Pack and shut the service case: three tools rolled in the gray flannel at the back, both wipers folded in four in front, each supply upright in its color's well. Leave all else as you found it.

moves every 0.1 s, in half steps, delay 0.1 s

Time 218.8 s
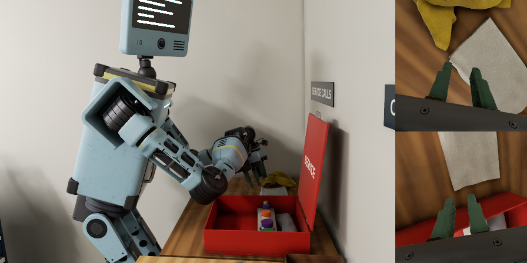C509 R553609547532595501593469481019e504581481 L572615601527596494535485408028e487595617

R504482500504500498500 L514494497510536501500
R504482502 L514494497510536499500
R504482500502500500500 L514494497508534498500
R504482502502498498500 L514494497508534498500
R504482502504498498500 L514494497510534499500
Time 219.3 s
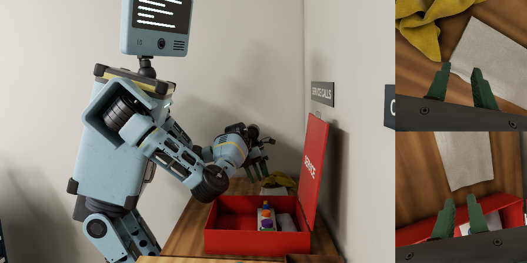C509 R554604547533594503593468480019e505580481 L575614600526596494503493400031e492592621

R504484500 L512494497508532498500
R502488500 L508496496506524500500
R502492500502500498500 L506496498504514500500
R500496500 L502498500502506500500
hold
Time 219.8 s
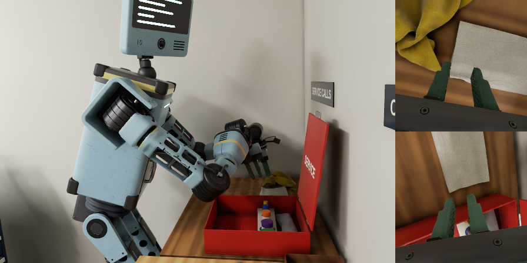C509 R555601548534594506592468480019e506579481 L578613600525597495481500402031e495589624

L500500500
L500500500500500500500
L502502500
L506512500498500500500
L512526501494500502497
L518548501490500501500
L524560501486500501500
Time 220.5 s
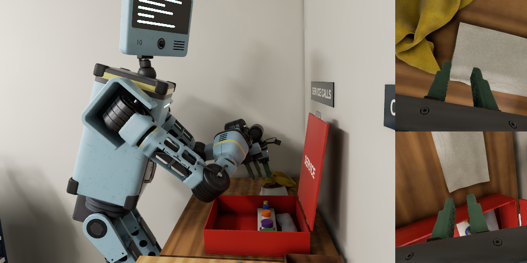C509 R555601548534594506592468480019e505579481 L579616600525597493481498402028e495588624

L518556501488500501500
L514542501492500502500
L506532498
L502522498
L500516500
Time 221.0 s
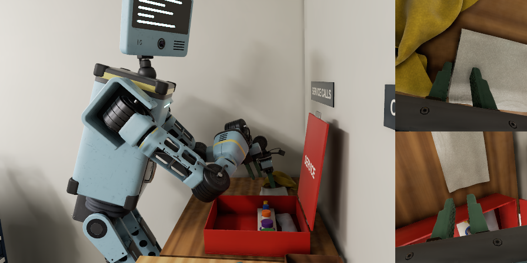C509 R555601548534594506592468480019e505579481 L584628600523596485481489402028e496588623

L500510500
hold
hold
L500504500
L500506500500500500491
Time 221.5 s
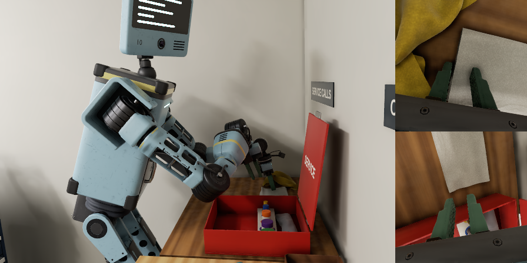C509 R555601548534594506592468480019e505579481 L584631600523596485481489402028e495589623

L500506498
L498506494500500500489
L498506492
L498506492500500500495
L498506494498500502495
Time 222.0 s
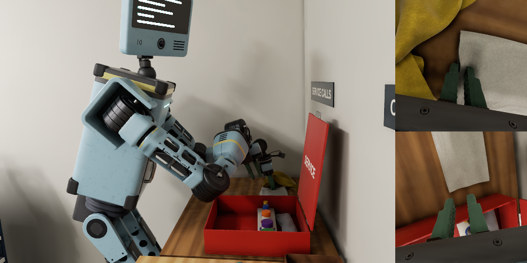C509 R555601548534594506592468480019e505579481 L584631599524596486481490402004e495589622

L498506496
hold
hold
hold
hold
L496494494
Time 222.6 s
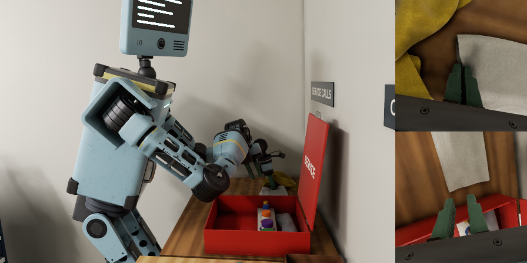C509 R555601548534594506592468480019e505579481 L584631599523596485481489402003e495589622

L495480490496500502500
L493454482488500501500
L491432473484500503500
L488424465480500505500
L490426465480500505500
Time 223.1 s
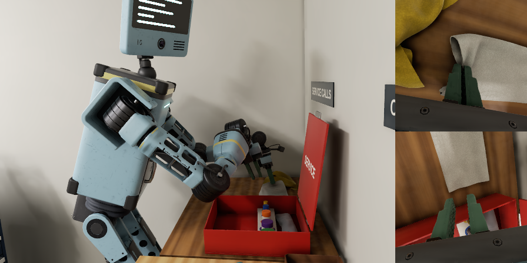C509 R555601548534594506592467480019e506579481 L582620594522595476481480404003e496589621

L491444473484500503500
L493466482488500503500
L496486492
L500494498
hold
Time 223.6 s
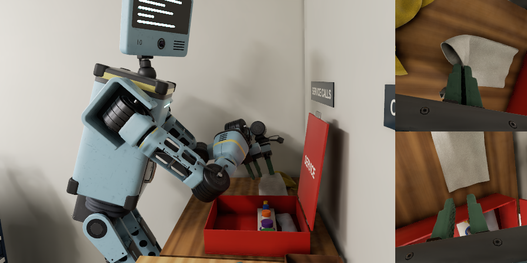C509 R555601548534594506592468480019e505579481 L580609589520592466482469407003e498587619

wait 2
R499500486500500500504 L498494496498500500500
R496498468500500500512 L496488492496500500500
R489498441 L495478486494500502500
R484498421500500498509 L491470481490500503500
R483496407500500496500 L491464479488500501500
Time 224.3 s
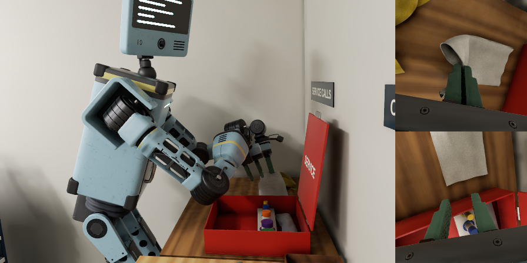C509 R554600541534594506592467480031e504580475 L579606587519591463482466408003e498587618

R483496401500500496509 L489462479488500501500
R483496401 L491462479488500503500
R483496401500500498508 L489462477488500503500e510492505
R481496403500500498500 L489460477488500503500e509492517
R479498403500500498503e449482409 L487458477486500503500e509490519
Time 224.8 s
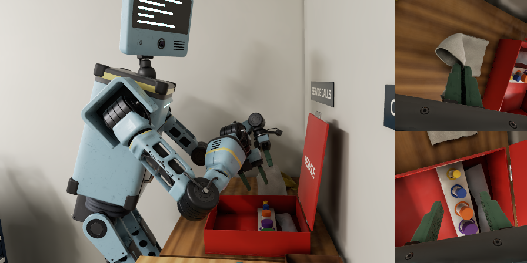C509 R550599515537593506591465480057e494581451 L577596581517587453483456412003e500586617

R477498403500500496500 L486448471484500503500e511488521
R477498405502500494500 L482438465482500503500e511484525
R473502406502500496500 L478432461478500505500e512482529
R471502406504500496500 L476424459476500505500e514478533
R469502406504500494500 L474424459476500507500e516476537
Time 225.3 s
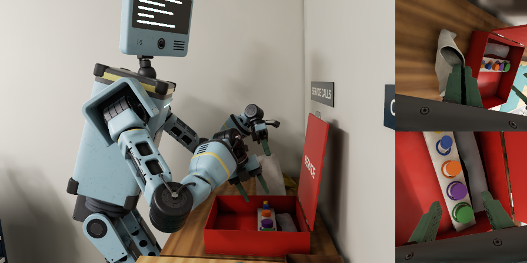C509 R544598489541591508590461479060e477574427 L572581573515579440484442420003e503582623

R471500408504500494500 L472422456476500505500e515478523
R476502423502498496500 L466424454476500505500e511484513
R481502441502500496500 L461426450476502505500e510490505
R490502465502500498500 L453432449478502505500
R497500486 L445434447482500505500
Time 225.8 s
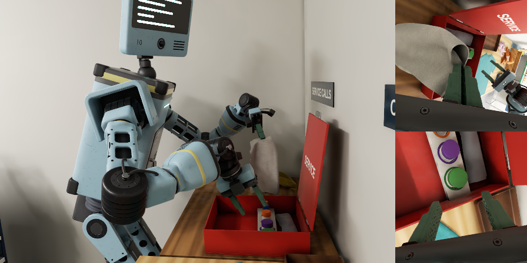C509 R537598467545588511588458478060e456557408 L564561561512564424487425435003e506578628

R500500496 L441436445482500503500
L439444443484500503500
L435458440486500503500
L431472438490500501500
L429488438492500502500
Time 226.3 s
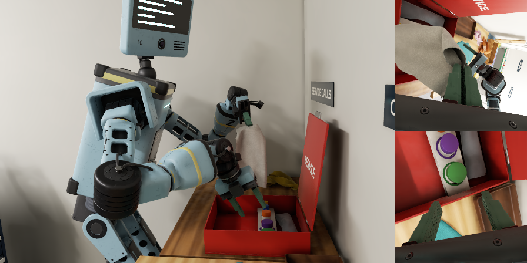C509 R536598465546588511588458478060e454554407 L548545545510552415490416447003e507580620

L433496440494500502500
L448498455
L467500472498502500500
L485500487
R500500500
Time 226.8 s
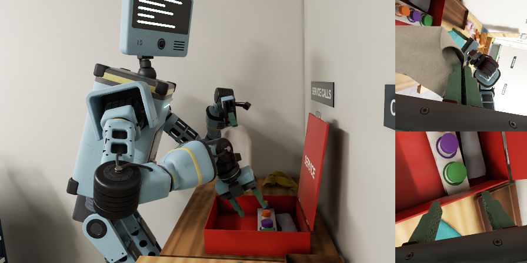C509 R536598465545588511588458478060e454554407 L533543532509549413490414451003e504583612

hold
hold
hold
hold
hold
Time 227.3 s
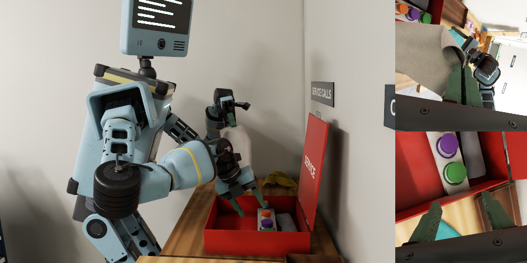C509 R536598465545588511588458478060e454554407 L532543532509548413490413451003e503583611

hold
hold
hold
hold
hold
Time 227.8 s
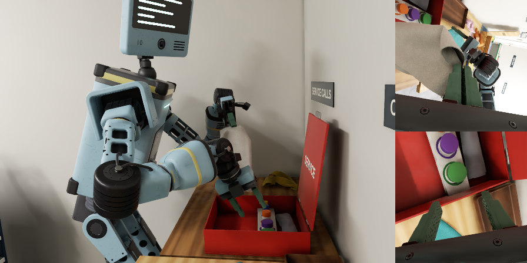C509 R536598465545588511588458478060e454554407 L532543532509548413490414451003e503583611

hold
hold
hold
hold
hold
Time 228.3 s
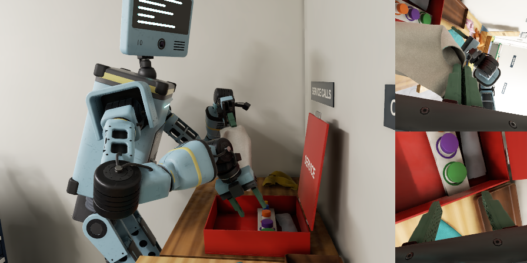C509 R536598465545588511588458478060e454554407 L532543532509549413490414451003e503583612

hold
hold
hold
hold
hold
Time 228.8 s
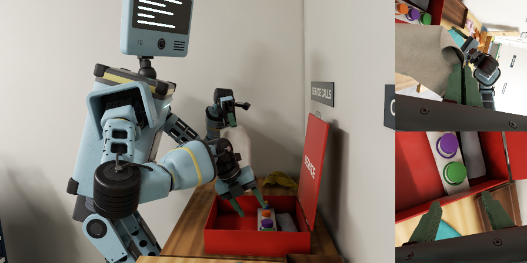C509 R536598465545588511588458478060e454554407 L532543532509549413490414451003e503583612

hold
hold
hold
hold
hold
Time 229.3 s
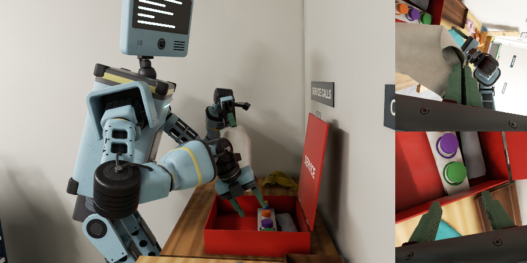C509 R536598465545588511588458478060e454554407 L532543532509548413490414451003e503583612

hold
hold
hold
hold
hold
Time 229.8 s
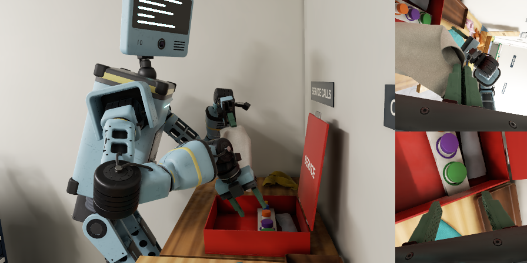C509 R536598465545588511588458478060e454554407 L532543532509548413490414451003e503583612

hold
hold
hold
hold
R498500500500500500505 L500502500
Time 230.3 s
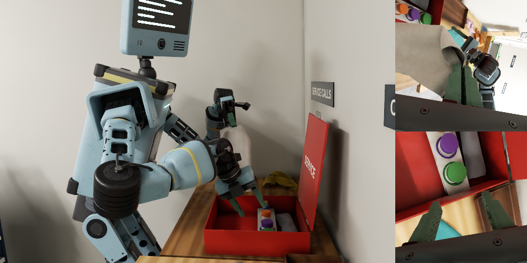C509 R536598465545588511588458478060e454554407 L532543532509548413490414451003e503583611

R494498502504498500500 L498506496
R490498501510498503517 L498512492502500500500
R480498503518496507500 L495522486504500498500
R470496506523494511506 L493534482508500498500
R468494506525492513500 L493546484510500499500
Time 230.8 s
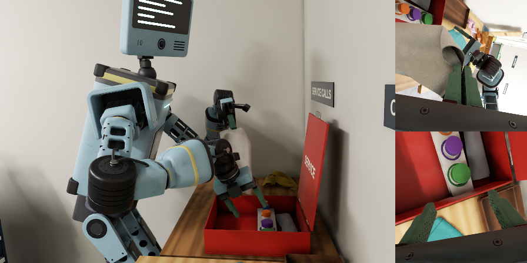C509 R534598465543588518589461477078e452549405 L532546530509550414490414449003e502584611

R468494506527492514500 L495556490512500499500e480516503
R470494506525492515500 L498566498514502499500e477518509
R472494506523492515500 L498566504516502499500
R480496503517494513500 L500552506512500499500
R486496501512496509500 L498532502508500498500
